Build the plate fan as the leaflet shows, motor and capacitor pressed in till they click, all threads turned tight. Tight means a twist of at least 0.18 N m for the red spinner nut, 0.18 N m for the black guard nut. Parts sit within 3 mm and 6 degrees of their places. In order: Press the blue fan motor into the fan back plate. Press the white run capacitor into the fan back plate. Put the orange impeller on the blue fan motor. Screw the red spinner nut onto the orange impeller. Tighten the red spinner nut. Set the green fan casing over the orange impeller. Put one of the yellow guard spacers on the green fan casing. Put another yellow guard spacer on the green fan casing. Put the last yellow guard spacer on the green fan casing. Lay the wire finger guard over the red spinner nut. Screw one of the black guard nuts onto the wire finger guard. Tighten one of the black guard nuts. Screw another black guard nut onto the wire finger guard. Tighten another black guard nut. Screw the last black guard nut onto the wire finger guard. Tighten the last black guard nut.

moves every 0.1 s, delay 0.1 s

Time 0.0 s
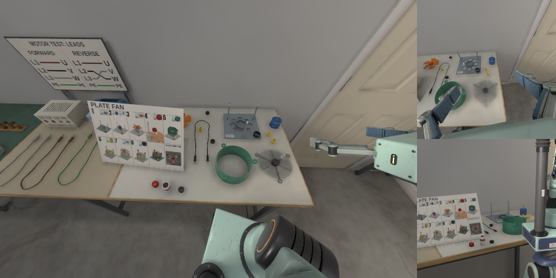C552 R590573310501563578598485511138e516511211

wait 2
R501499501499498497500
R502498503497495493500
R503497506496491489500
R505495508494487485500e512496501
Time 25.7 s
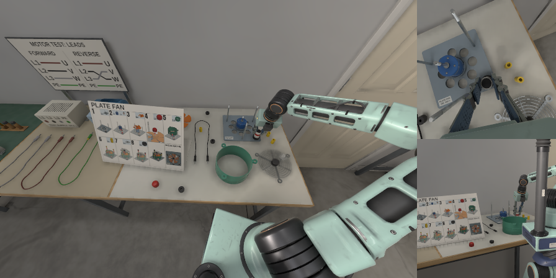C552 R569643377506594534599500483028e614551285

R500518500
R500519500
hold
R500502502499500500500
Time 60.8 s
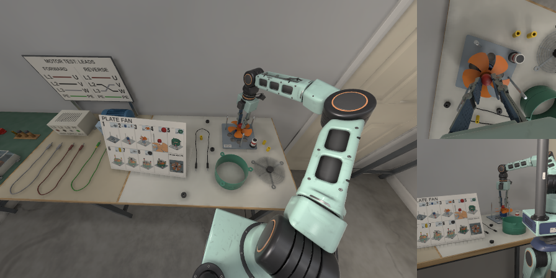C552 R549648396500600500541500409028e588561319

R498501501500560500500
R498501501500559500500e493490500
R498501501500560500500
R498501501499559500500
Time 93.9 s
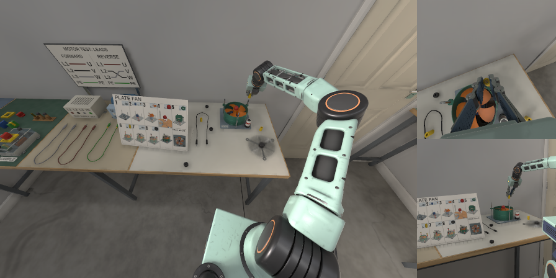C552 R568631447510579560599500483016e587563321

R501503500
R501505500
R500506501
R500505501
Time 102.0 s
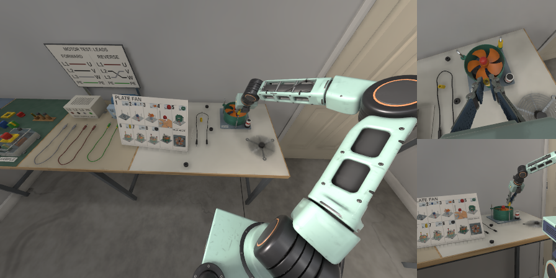C552 R547636413503582557600500495016e594547307

R500512500
R500523500e502513507
R499524500e502514507
R500518500500500500513e501509505
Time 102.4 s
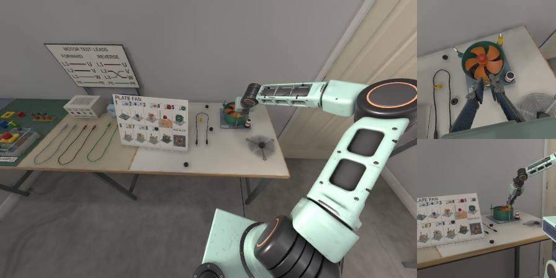C552 R547643413503582557600500495016e594549308

R500509500e500504503
Re501502501
hold
hold
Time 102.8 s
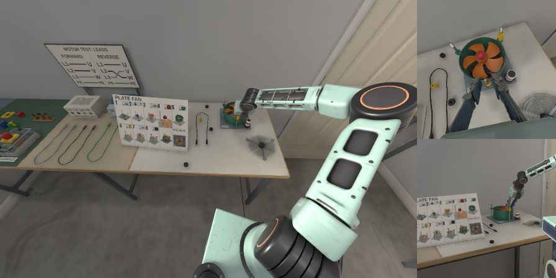C552 R547646413503582557600500495030e594552310

hold
R500482500
R499466500500500500508
R493465501500499500500e496485493
R487476503e494492499
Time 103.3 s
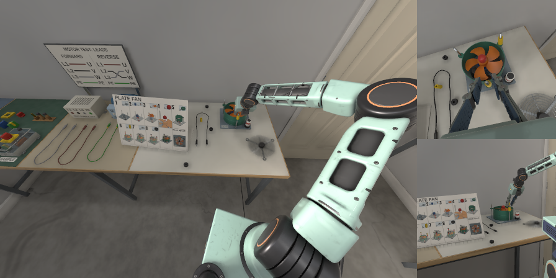C552 R547639413503582557600500495030e593547308

R478489506500498499500e489497507
R467499507501497499500e485503514
R457509510502495500500e481509521
R449515512502493500500e477514525
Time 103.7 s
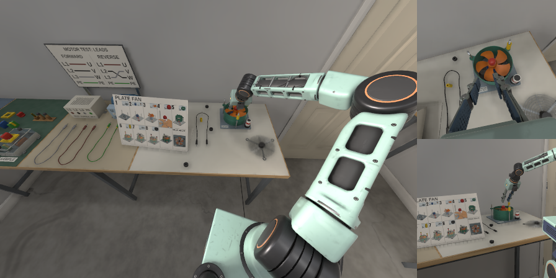C552 R538633415502582557600499498038e589546311

R444520512502492500500e474518527
R444523512502492501500e473521526
R445526512502491501500e472524525
R448529512502492500500e470527524
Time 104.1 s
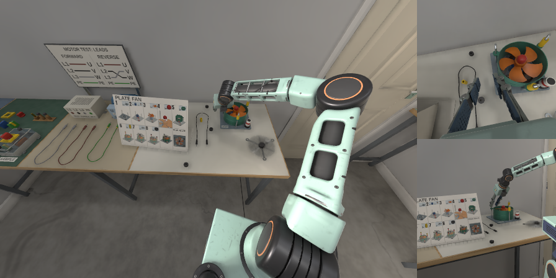C552 R514641420495580559600500509038e578554322

R452531511502493501500e471528521
R457532509502495501500e472528518
R470529506e478524513
R483523503501499500500
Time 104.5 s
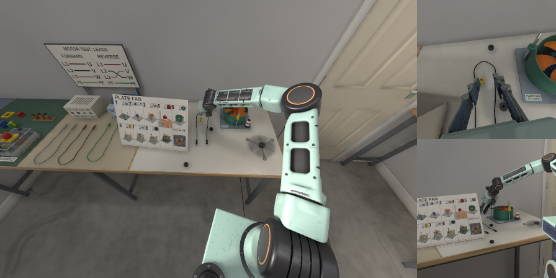C552 R493654425488579560598500520038e564566332

R495513502
hold
hold
hold
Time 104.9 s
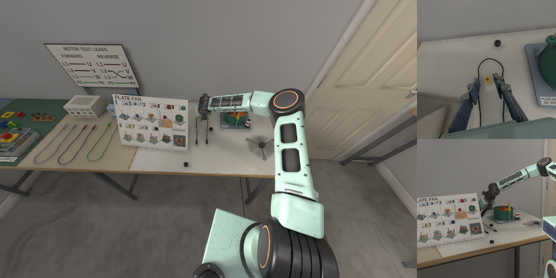C552 R488660426488579561598499520038e560570334

R499509505499500501500
R498518510
R499520509
R499515505
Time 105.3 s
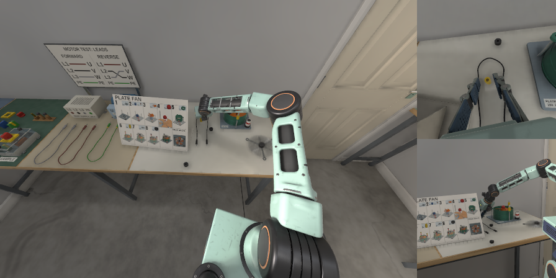C552 R488664428487579560598500520038e559573335

R499507501
hold
hold
R501500500500500500471
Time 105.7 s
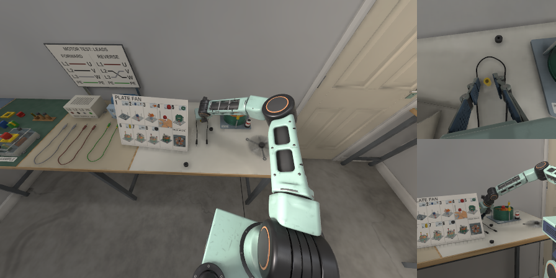C552 R488668429487579560598500520038e557576335

hold
hold
hold
hold
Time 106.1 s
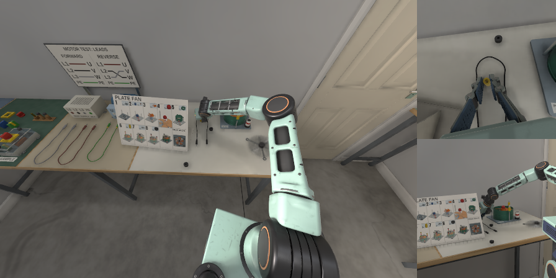C552 R488668430487579560598500520017e557576335

hold
hold
hold
R502483501e505493498
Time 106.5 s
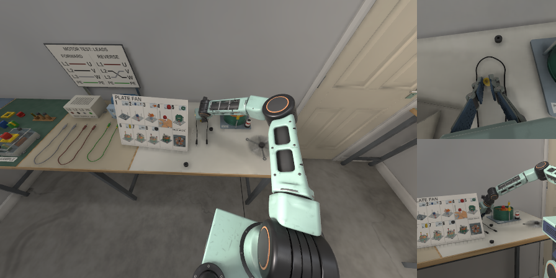C552 R488668430487579560598500520016e557576335

R505466503500501500500e508482495
R514456506500502500500e511477493
R524455511500503500500e513477492
R533458515500504500500e516481491
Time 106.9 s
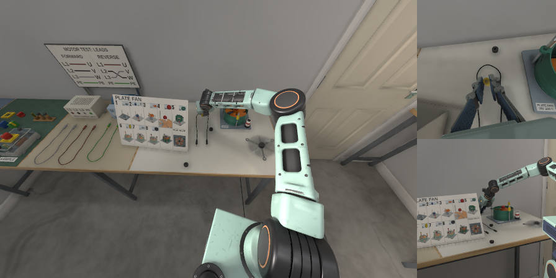C552 R492654432489579561598500518016e560570334

R539462518500505500500e516486491
R543467520500505500500e515489492
R545471521500504500500e515493493
R545477521500504500500e514499495
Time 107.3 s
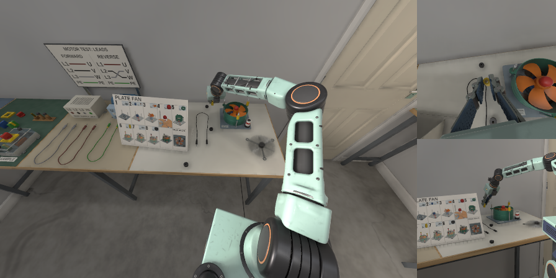C552 R510638439493579561599501512016e567563330

R543481521501503500500e512502496
R534490516501502500500e509504498
R523496511
R511499505
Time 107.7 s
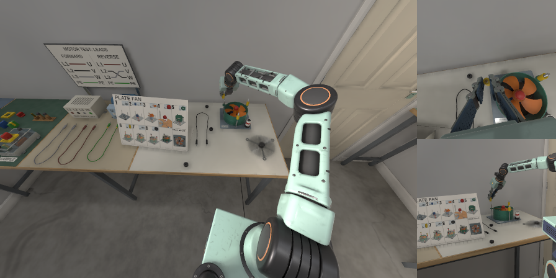C552 R527631447494579561600501508016e573564328

R504500502
R500500500
R500500500500500499500
hold
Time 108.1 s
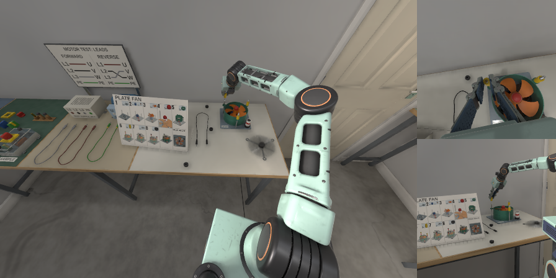C552 R528631448495579562600500508016e573564328

R499502500
R499505499
R499506499
R500505499
